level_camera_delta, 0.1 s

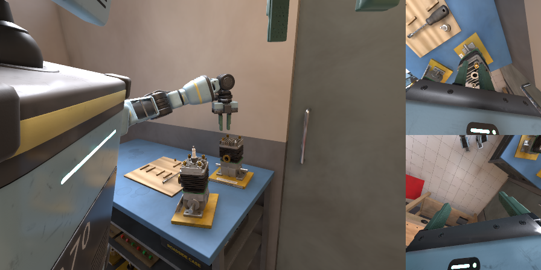R 96 -45 195, 0 100 0, -14 0 99, 110. L 93 245 900, -1 100 1, 98 1 22, 24. Base. Camera 489, -1 30 96, 100 4 0

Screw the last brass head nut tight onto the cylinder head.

R499500501 L456496525500467500500 B500500500
